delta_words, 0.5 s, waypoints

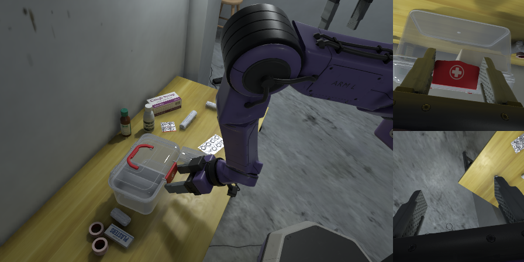R 420 255 744, 0 100 0, -94 0 -35, 94. L 9 610 456, -72 64 28, -37 0 -93, 61. Camera 696, 7 68 73, 99 -11 0

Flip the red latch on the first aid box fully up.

R right 0 L right 6 up 10 near 4 tipnear 9 tipright 23 close 10
